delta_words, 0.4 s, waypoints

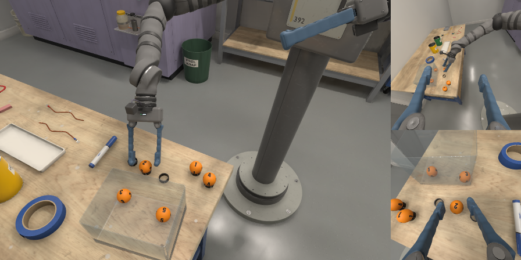R -150 574 431, -3 76 -65, -100 -1 4, 59. L 207 226 503, -84 51 18, 38 33 86, 124. Camera 1425, 0 72 70, 100 -1 0

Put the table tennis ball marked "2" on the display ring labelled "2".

R right 1 up 75 away 39 tipaway 0 open 5 L right 0
